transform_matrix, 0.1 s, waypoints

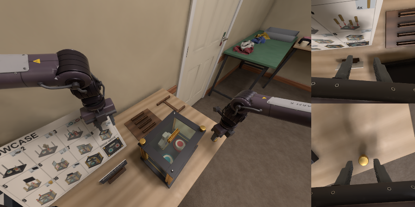R 470 -321 48, 0 0 -100, 45 -89 0, 44. L 407 230 218, -1 0 -100, 57 -82 0, 44. Base. Head 3 46. Camera 136 4 643, 70 4 -72, 5 -100 0
right matrix: 0.895 0.447 0.000 0.470 0.447 -0.895 0.003 -0.321 0.002 -0.003 -1.000 0.048; gripper: 0.044
left matrix: 0.822 0.569 -0.005 0.407 0.569 -0.822 -0.001 0.230 -0.005 -0.002 -1.000 0.218; gripper: 0.044
base: 0.000 0.000 0.000
head: 0.051 0.797

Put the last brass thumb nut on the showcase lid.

right matrix: 0.894 0.449 0.000 0.470 0.449 -0.894 0.004 -0.322 0.002 -0.003 -1.000 0.024
left matrix: 0.822 0.569 -0.006 0.408 0.569 -0.822 -0.001 0.231 -0.006 -0.002 -1.000 0.217
head: 0.054 0.797
